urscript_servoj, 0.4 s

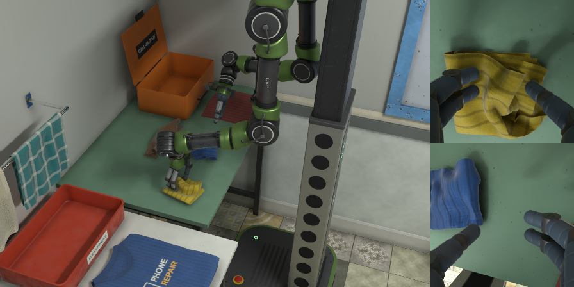R joints 13 -15 97 52 -96 63, 363 -159 87, 14 26 -96, 18 -96 -23, 49, tips 0 -34 145, 12 33 146, -12 33 147. L joints 12 -8 85 35 -96 59, 376 218 30, 4 0 -100, -28 -96 -1, 52, tips 0 35 145, 12 -34 147, -12 -34 146. Torso joints 799. Base. Camera -278 1647 1401, 27 -75 -60, -94 -34 1
servoj([0.2352, -0.2688, 1.7010, 0.9141, -1.6838, 1.0933]) # right
rq_move(156) # right
set_thumb([0.000, -0.034, 0.145]) # right
set_index([0.012, 0.033, 0.146]) # right
set_middle([-0.012, 0.033, 0.147]) # right
servoj([0.2107, -0.1355, 1.4903, 0.6154, -1.6722, 1.0299]) # left
rq_move(151) # left
set_thumb([0.000, 0.035, 0.145]) # left
set_index([0.012, -0.034, 0.147]) # left
set_middle([-0.012, -0.034, 0.146]) # left
set_torso([0.799])
set_base([0.000, 0.000, 0.0000])

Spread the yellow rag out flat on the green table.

rq_move(155) # right
set_thumb([0.000, -0.034, 0.146]) # right
servoj([0.2123, -0.1283, 1.4676, 0.6143, -1.6594, 1.0197]) # left
rq_move(161) # left
set_thumb([0.000, 0.031, 0.145]) # left
set_index([0.012, -0.030, 0.147]) # left
set_middle([-0.012, -0.031, 0.146]) # left
